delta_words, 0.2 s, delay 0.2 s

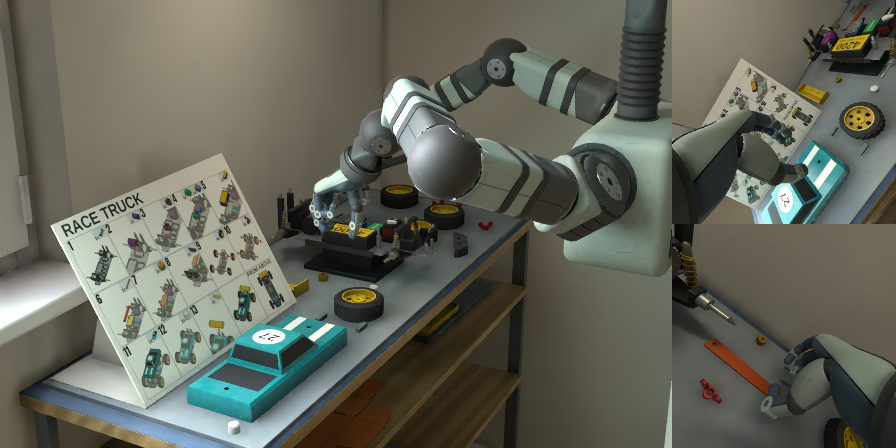R 19 709 2050, -9 99 -10, -78 0 63, 21, tips 13 15 91, 14 61 91, 5 37 62, -8 34 56. L -2 561 1504, 0 100 0, 76 0 -65, 41, tips 12 -13 104, 20 -66 105, 5 -66 105, -9 -33 55. Base. Camera 772, 0 35 94, 100 1 0

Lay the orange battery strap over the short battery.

R left 18 down 3 near 22 tipaway 5 ccw 1 tipright 5 close 4t500503500i500499500m501500499r500500499 L right 0 open 1t500500500i500500500m500500500r500499499 B500500500
